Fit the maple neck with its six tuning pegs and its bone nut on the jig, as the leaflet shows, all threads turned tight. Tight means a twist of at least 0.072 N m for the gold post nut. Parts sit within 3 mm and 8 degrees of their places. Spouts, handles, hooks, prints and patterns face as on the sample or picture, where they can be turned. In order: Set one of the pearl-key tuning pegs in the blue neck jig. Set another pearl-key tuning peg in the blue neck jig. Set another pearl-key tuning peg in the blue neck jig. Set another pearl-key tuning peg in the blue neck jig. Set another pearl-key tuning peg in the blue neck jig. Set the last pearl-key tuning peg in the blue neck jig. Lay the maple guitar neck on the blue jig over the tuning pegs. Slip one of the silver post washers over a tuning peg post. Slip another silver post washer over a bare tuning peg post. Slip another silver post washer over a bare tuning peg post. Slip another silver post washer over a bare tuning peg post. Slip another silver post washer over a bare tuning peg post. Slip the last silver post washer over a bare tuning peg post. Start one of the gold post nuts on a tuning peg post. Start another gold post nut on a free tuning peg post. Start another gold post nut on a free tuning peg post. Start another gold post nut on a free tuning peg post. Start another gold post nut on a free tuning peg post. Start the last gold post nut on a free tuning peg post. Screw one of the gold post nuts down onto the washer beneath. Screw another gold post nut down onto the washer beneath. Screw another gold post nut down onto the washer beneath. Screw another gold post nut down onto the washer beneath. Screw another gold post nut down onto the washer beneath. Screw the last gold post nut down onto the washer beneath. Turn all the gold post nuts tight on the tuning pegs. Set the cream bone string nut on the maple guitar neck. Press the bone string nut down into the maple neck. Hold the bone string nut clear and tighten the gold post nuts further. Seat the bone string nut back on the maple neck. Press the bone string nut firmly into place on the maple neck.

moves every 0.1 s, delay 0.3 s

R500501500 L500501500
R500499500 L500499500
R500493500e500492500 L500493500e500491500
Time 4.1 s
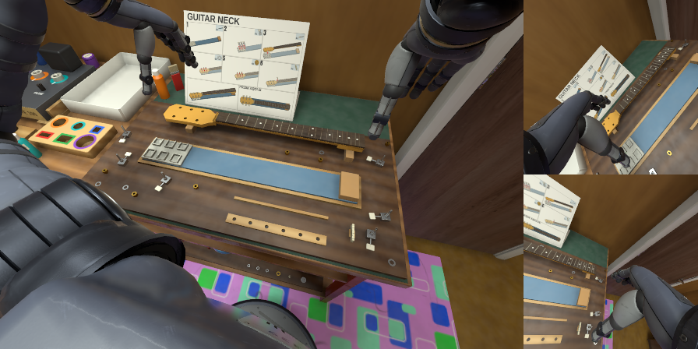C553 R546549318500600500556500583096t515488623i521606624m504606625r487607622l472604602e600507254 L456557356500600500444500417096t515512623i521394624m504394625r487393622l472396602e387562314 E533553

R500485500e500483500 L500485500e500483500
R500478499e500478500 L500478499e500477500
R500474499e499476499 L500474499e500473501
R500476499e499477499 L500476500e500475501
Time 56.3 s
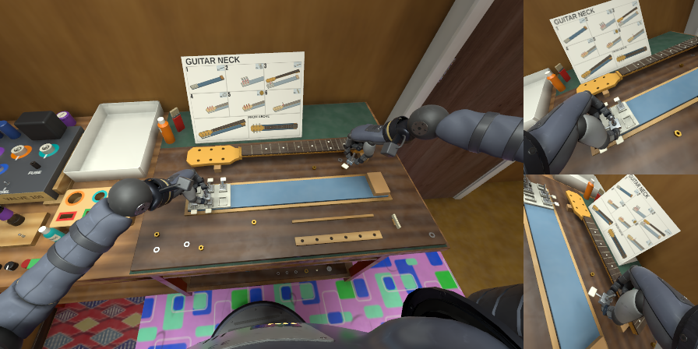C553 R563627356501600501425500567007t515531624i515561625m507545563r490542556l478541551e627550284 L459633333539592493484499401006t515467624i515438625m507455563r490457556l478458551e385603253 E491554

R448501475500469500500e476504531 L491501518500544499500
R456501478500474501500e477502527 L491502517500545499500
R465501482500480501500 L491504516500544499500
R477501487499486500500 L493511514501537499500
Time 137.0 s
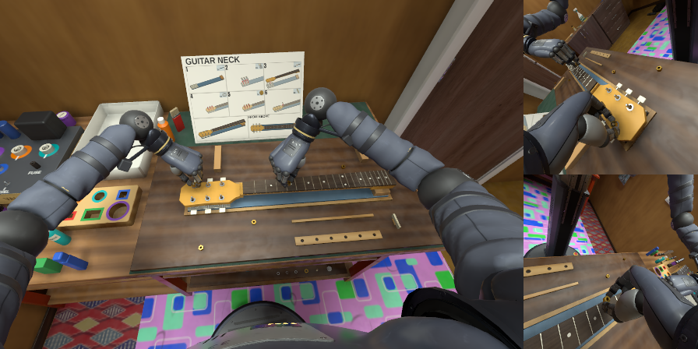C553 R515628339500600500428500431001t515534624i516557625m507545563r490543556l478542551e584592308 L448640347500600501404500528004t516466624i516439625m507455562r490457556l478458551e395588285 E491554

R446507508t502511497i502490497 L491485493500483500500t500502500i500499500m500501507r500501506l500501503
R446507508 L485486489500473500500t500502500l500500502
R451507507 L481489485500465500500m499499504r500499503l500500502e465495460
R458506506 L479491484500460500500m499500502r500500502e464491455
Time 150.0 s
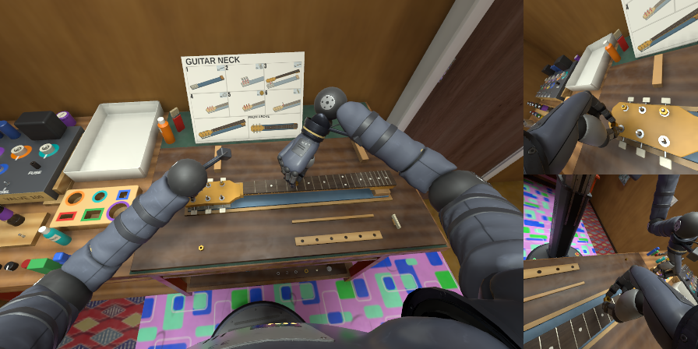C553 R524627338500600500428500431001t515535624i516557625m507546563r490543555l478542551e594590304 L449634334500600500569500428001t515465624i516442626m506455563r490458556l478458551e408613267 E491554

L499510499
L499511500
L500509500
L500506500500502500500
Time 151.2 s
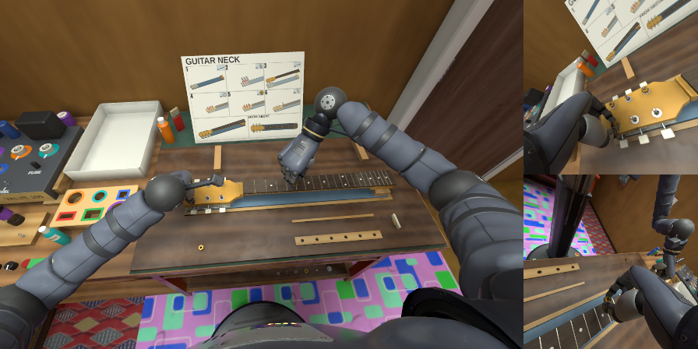C553 R524627338500600500427500431001t515535624i516557625m507546563r490543555l478542551e594590304 L449640335499600500501500400001t516464624i516443626m506455563r490457556l478458551e390605259 E491554

L501503500500549499500e479466508
Rt502511497 L500503500500546499500
L500503500499544499500
L501503499499544499500
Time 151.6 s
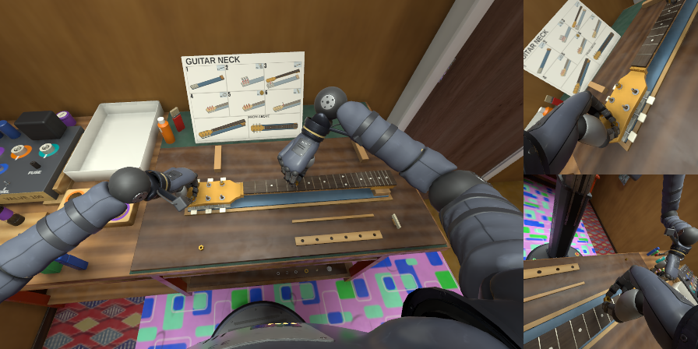C553 R524627338500600500427500431001t515535624i516557625m507546563r490543555l478542551e594590304 L449640335499600500434500425001t516465624i516443626m506455563r490457556l478458551e378592259 E491554

L501503499500546500500
L501503499500549500500
L501503499499546500500
L501503499499537500500
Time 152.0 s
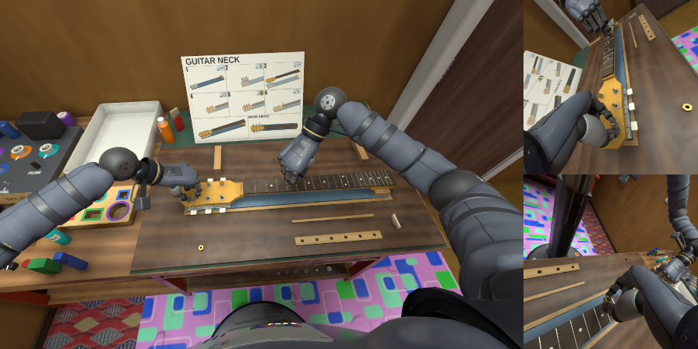C553 R524627338500600500427500431002t516535624i516557625m507546563r490543555l478542551e594590304 L450640335499600501402500481001t516465624i516443626m506455563r490457556l478458551e379587267 E491554

L500503499499525500500
L500503499499512500500
L500503499500504500500
hold
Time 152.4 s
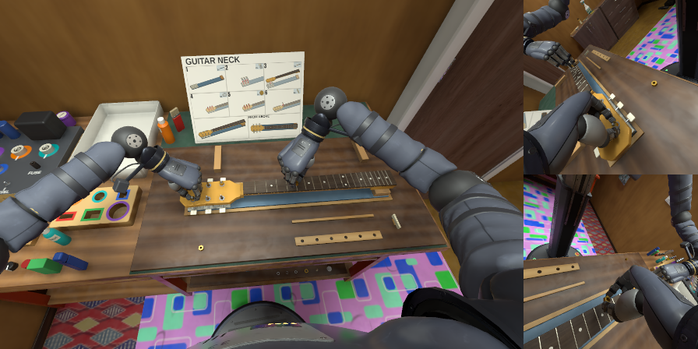C553 R524627338500600500428500431002t516535624i516557625m507546563r490543555l478542551e594590304 L450640335500600500403500525001t517465624i516443626m506455563r490457556l478458551e387587277 E491554

hold
Lt500491497i501509497
Lt500499500i500501500
Lt500501500i500499500
Lt500502500i500497500
Lt500503500i500496500
Lt500504500i499493500m500500502r500501502l500501501
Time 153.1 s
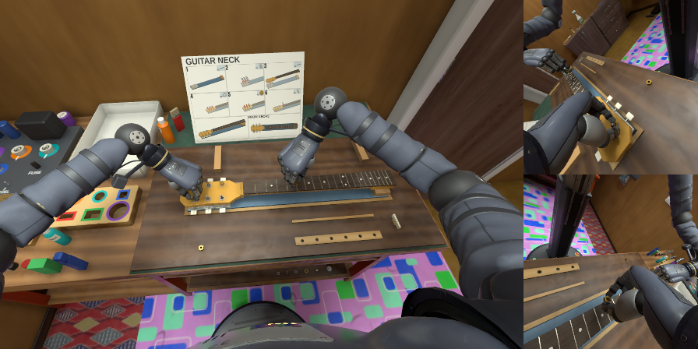C553 R524627338500600500428500431002t516535624i516557625m507546563r490543555l478542551e594590304 L450640335500600500404500528003t516467625i516442626m506455563r490457556l478458551e387587278 E491554

Lt499505500i499493500m500501505r500502503l500501504
Lt498506500i498493500m500503506r500502507l500501503
Li498495500m500500505r500500504l501501505
Lt499504500m500499504r500500503
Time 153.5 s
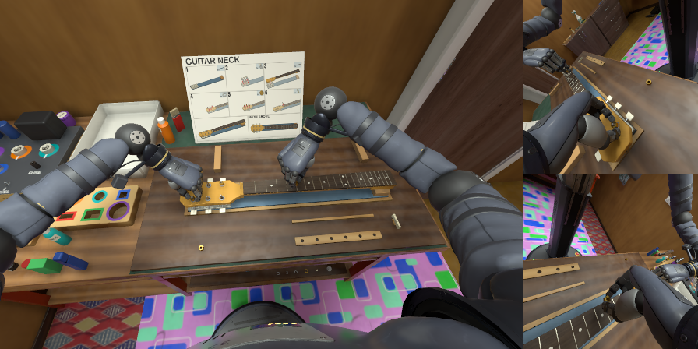C553 R524627338500600500428500431002t516535624i516557625m507546563r490543555l478542551e594590304 L450640335500600500404500528007t516469624i516438625m507455565r490458558l478459552e387587278 E491554

R497502500t502512496 L500502500t500499500i500499500m500500506r500501504l501501505
R491503500 Lt500492499i501506499m500501503r500501503l501500502
R480504499 L500499500t501486497i502512497m500500498r500500499l500500498
R466505498 L500494500t501485496i502514496m500500497r500500497l501500497
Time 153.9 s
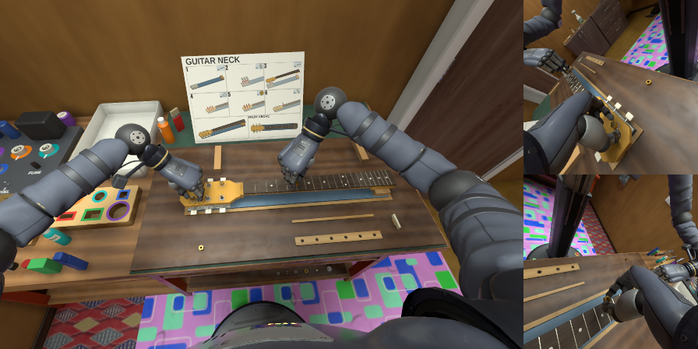C553 R524627338500600500427500431002t516535624i516557625m507546563r490543555l478542551e594591304 L450640335500600500404500528012t515472624i515434625m507456572r490459563l479461558e387587278 E491554

R453507497 L498488499500498500500i501508498m500500497r500500497l501500497
R443508496 L494483498500494500500t500497499i500501500m500500497r500500497l501499498
R438509496e454504514 L487483496500487500500t499505502i499495502m500500499r500500499l500500499
R437509496e451501513 L480483494500478500500t499509502i499493502m500500502r500500502l500500502
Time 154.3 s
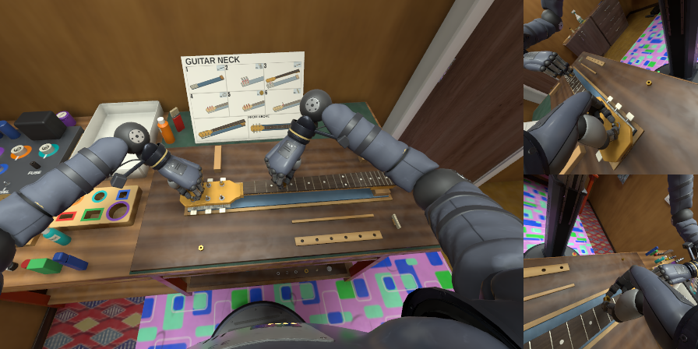C553 R507630337500600499428500431001t516535624i516557625m507546563r490543555l478542551e584593307 L449636334500600500403500526000t516459621i517446622m507457569r490460562l479461555e386586278 E491554

R440508496 L472487491500470500500t500509502i499493502m500499503r500499503l500500502
R446508496 L466491489500464500500t500507501i499494501m499499503r500499503l500500502
R458506497501500501500 L464495488500461499500i499496501r500500502l500500502e470480452
R472504498 L464498488500461500500t500503501m500500502r500500502
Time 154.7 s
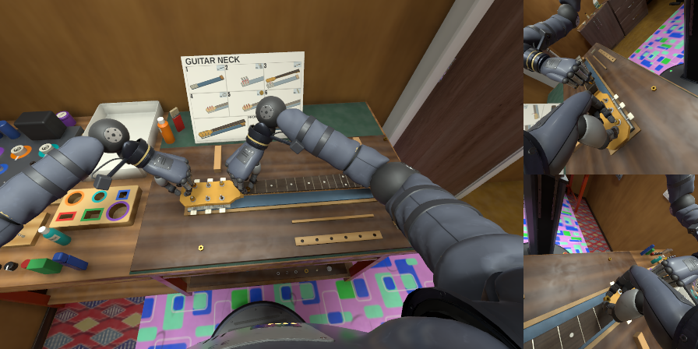C553 R484633336501600499428500431001t516535624i516557625m507546563r490543555l478542551e563594313 L442630332499600500400499497004t515467623i516439624m507456571r490459563l479460556e377582267 E491554

R486503499 L468500489500464500500l500500502
R495502500 L474501492500470500500i500499500r500501501
L481501494500477500500m500501501r500501501
L487501496500485500500
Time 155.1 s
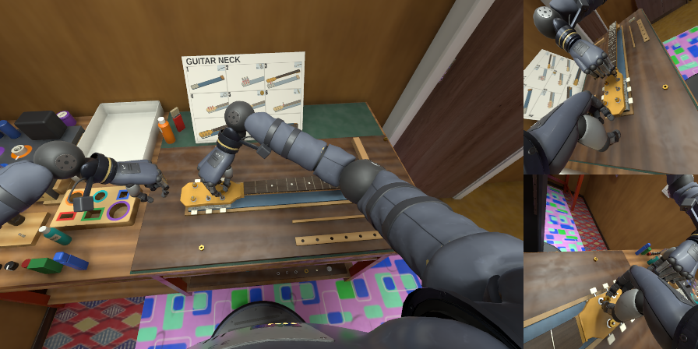C553 R470634336500600500428500431001t516535624i516557625m507546563r490543555l478542551e552594314 L425628327500600500420500439012t515472625i515435625m507456573r490459565l479460559e366573248 E491554

R501501500 L493501498500492500500l500501500
hold
Rt500512496
L500501500
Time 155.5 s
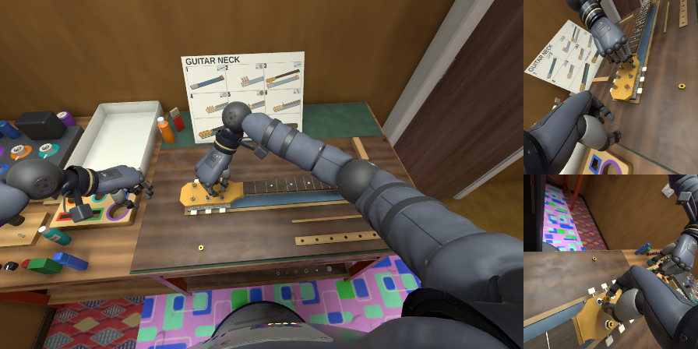C553 R470634336500600500428500431001t516535624i516557625m507546563r490543555l478542551e551594314 L420628326500600500433500425012t515472625i515435625m507457574r490460566l478461559e363569241 E491554

hold
R500502500t501515495i502486495
R500505500
R500507500t502516495i502485495
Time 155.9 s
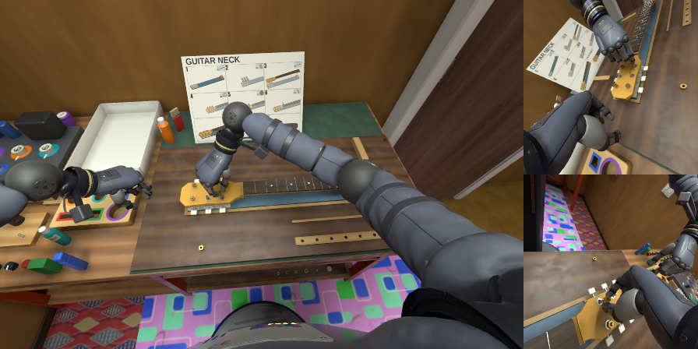C553 R470634336500600500428500431001t515535624i516557625m507546563r490543555l478542551e551594314 L420628326500600500434500425012t515472625i515435625m507457574r490460566l478461559e363569241 E491554

R500508500
R500509500
R500510499
R501510499
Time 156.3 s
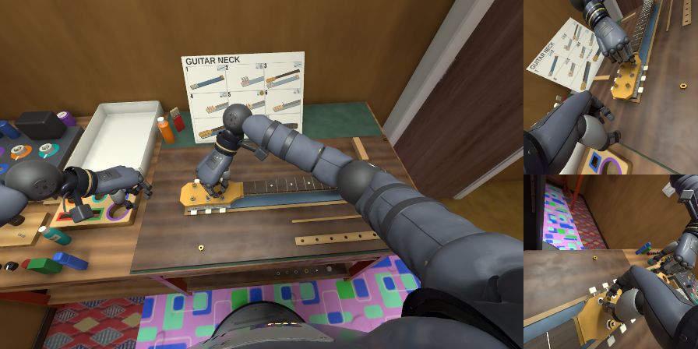C553 R470636336500600500428500431001t515536624i516558626m507546563r490543555l478542551e551595314 L420628326500600500434500425012t515472625i515435625m507457574r490460566l478461559e363569241 E491554

R501508499
R500505500500505500500
R500503500500516500500
R501503500500529500500
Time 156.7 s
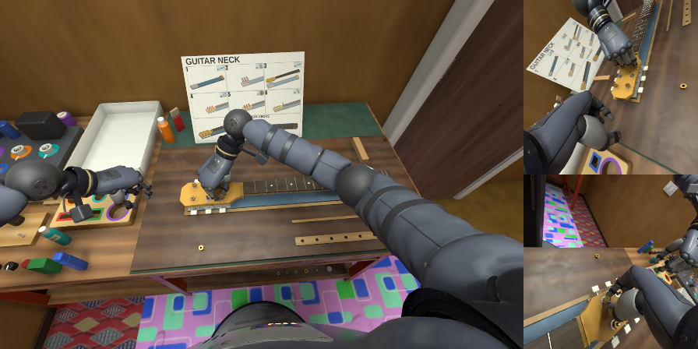C553 R470640335500600500428500431001t515536624i516558626m507546563r490543555l478542551e551596313 L420628326500600500434500425012t515472625i515435625m507457574r490460566l478461559e363569241 E491554

R501504500500543499500
R501504501500552499500
R501503501500555500500
R501504500500556501500
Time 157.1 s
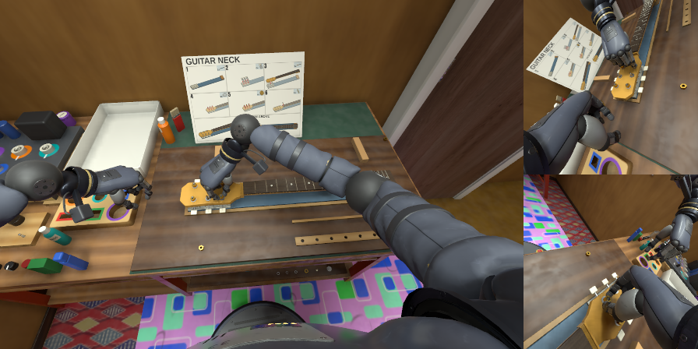C553 R470640336501600500407501464001t514536624i516558626m507546563r490543555l478542551e559601309 L420628326500600500434500425012t515472625i515435625m507457574r490460566l478461559e363569241 E491554

R501504500500556501500
R501503500500556500500
R501503500501556499500
R501503501501556499500
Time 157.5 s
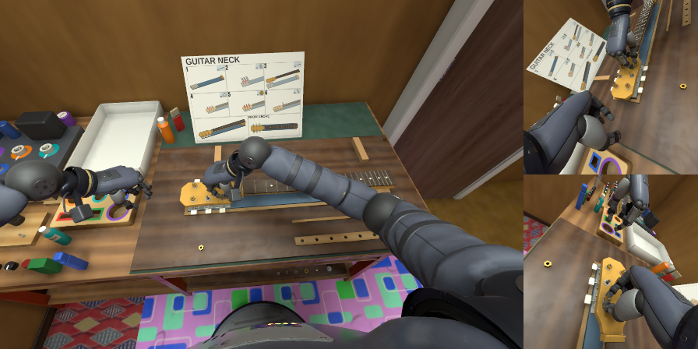C553 R471640336500600499410500543001t514536624i516557626m507546563r490543555l478542551e566610299 L420628326500600500434500425012t515472625i515435625m507457574r490460566l478461559e363569241 E491554

R501503500500556499500t504516494
R501503500500551499500
R501503500500541499500
R501503499500527499500e477499497
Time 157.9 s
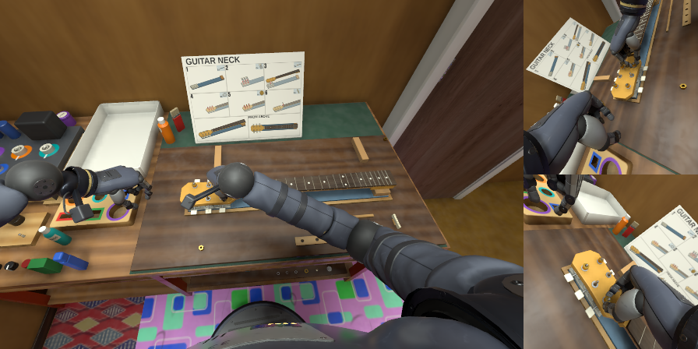C553 R471640336499600499478500598001t514536624i516557626m507546563r490543555l478542551e552619289 L420628326500600500434500425012t515472625i515435625m507457574r490460566l478461559e363569241 E491554

R501503499500513499500
R501503500
hold
hold
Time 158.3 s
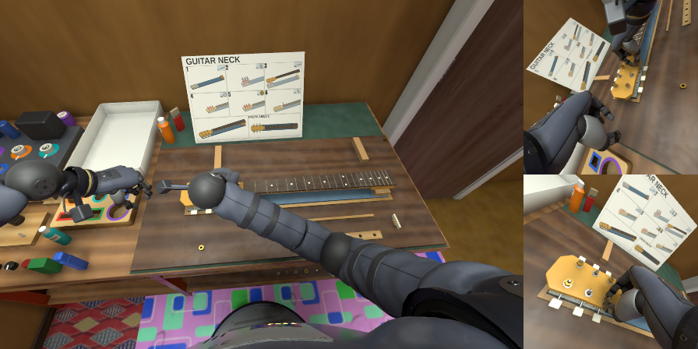C553 R471640336499600500510500600001t514536624i516557626m507546563r490543555l478542551e541619286 L420628326500600500434500425012t515472625i515435625m507457574r490460566l478461559e363569241 E491554

Rt502509497i501492497
Rt500501500i500499500e503498504
Rt500499500i500501500
Rt500498500i500503500
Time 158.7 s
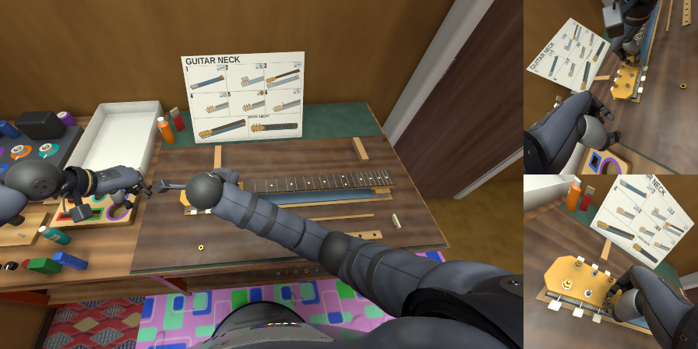C553 R471640336500600500510500599001t515535624i516557626m507546563r490543555l478542551e541619286 L420628326500600500434500425012t515472625i515435625m507457574r490460566l478461559e363569241 E491554

Rt500497500i499504500
Rt500495500i499507500m500500502r500499502l500499501
Ri499507500m500499503r500498504l500498504
Rt501498500i499507500m499498507r500496505l501497504
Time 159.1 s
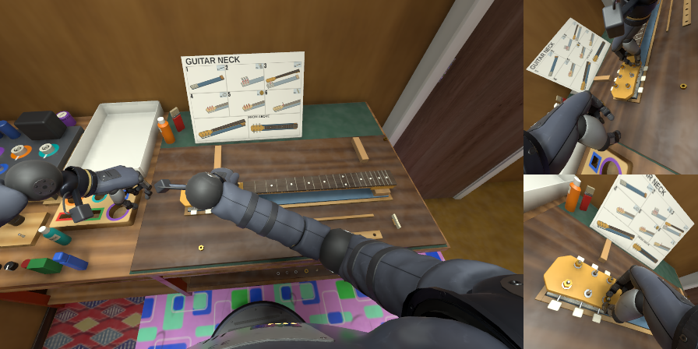C553 R471640336500600500510500599005t514533624i516559625m507546563r490543555l478542551e541619287 L420628326500600500434500425012t515472625i515435625m507457574r490460566l478461559e363569241 E491554

Ri499506500m499499504r500498506l501499505
Rm500498505r500500503
Ri499504501m500499504r500500502l500500503e502498504 L501502499500498500500
Rr500500502 L504503497500495500500
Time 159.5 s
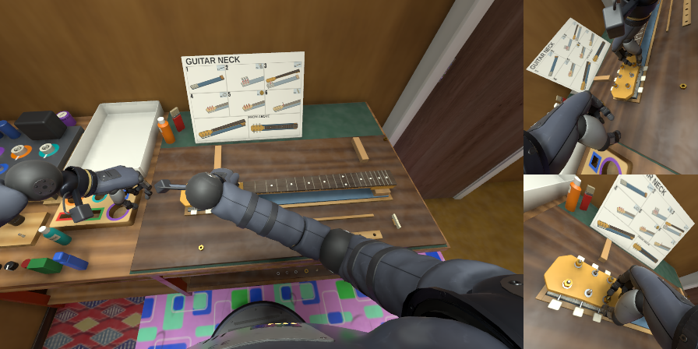C553 R471640336500600500510500599010t515529624i515565625m506544569r490540562l479539556e541619287 L420628326500600500434500425012t515472625i515435625m507457574r490460566l478461559e363569241 E491554

R501499501m500500502l500500502e502496507 L509506494499491500500
R501494501m500501502r500500502e501496507 L517509489499484500500
R504490502i500499500r500500502l501500501 L524512485500478500500
R509489504i500497500 L531514480500472500500e508526498
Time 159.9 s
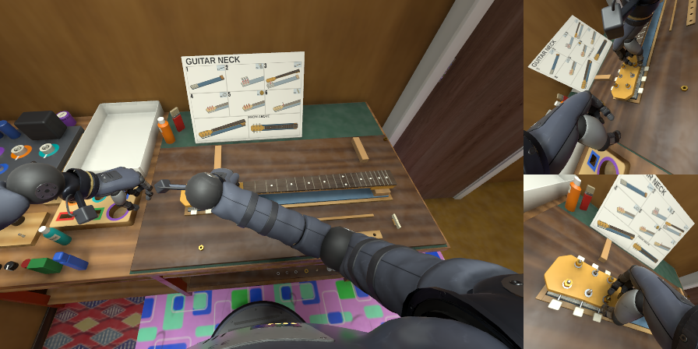C553 R471640336500600500511500599011t515529624i515567625m506543572r490540564l478539558e542618289 L422629325500600500439500421012t515472625i515435625m507457574r490460566l478461559e363569241 E491554

R518491508t500499500 L535515477500467500500e515540503
R532494515i500499500 L539517476501462501500e526556509
R545497521 L541518476501459501500e539567515
R553498525 L541517475500460500500
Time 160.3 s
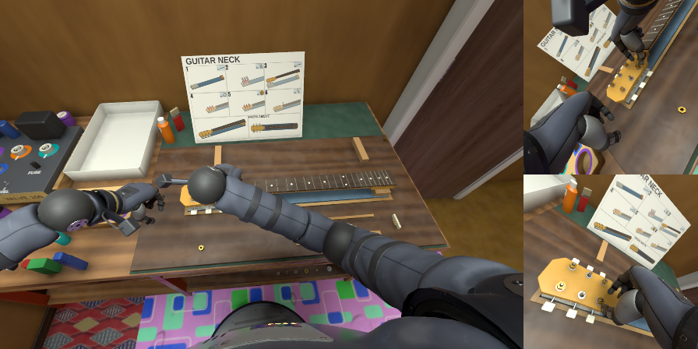C553 R475635337500600500511500599011t515529624i515566626m506543574r490540566l479539559e545617291 L434635316500600499474499403012t515472625i515435625m507457574r490460566l478461559e367579240 E491554

R555498525 L538516476500464501500
R556497525 L531514480500470501500
R556498525e546491500 L524511484500477501500
R555499526e545489498 L516508489499485501500
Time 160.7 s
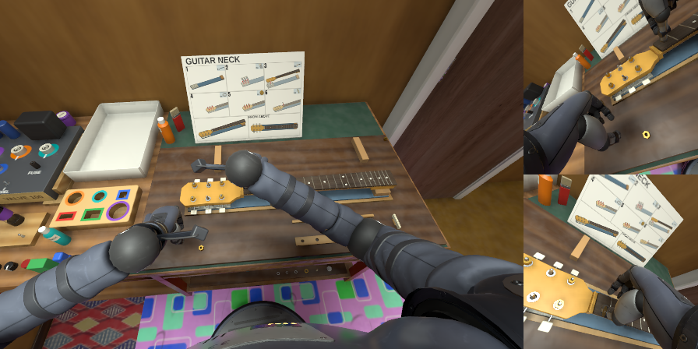C553 R499634348500600500510500599012t515528624i515566626m506543574r490540566l479539559e562616291 L452642304501600500536500407012t515472625i515435625m507457574r490460566l478461559e385607245 E491554

R555500527e542488496 L509506494499491501500
R556501526e540487494 L504504498
R556501525e538486493 L501502499500499500500
R556501525e535485493
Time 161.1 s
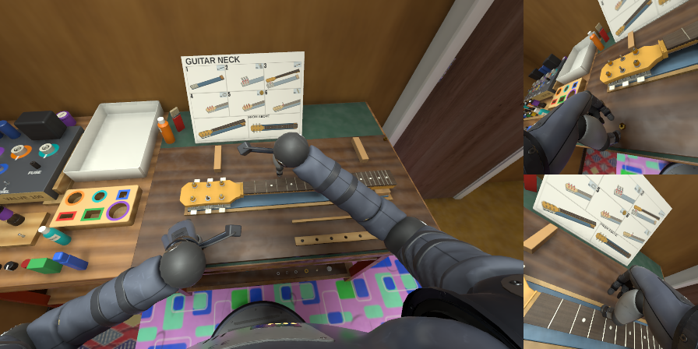C553 R520633358500600500510500599012t515528624i515566626m506543574r490540566l479539559e581612290 L457645300500600500554500416012t515472625i515435625m507457574r490460566l478461559e400617246 E491554

R555501526e531484493
R556501526e528483494
R556501526
R556501526
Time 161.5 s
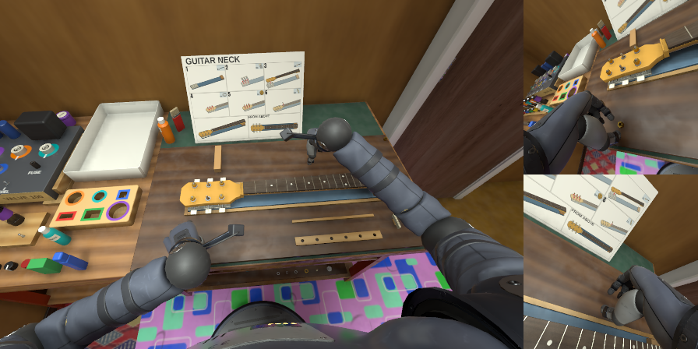C553 R548633370500600499510501599012t515528624i515566626m506543574r490540566l479539559e596606287 L458645300500600500554500416012t515472625i515435625m507457574r490460566l478461559e400618246 E491554

R555500526
R555500525
R556501525
R556501526
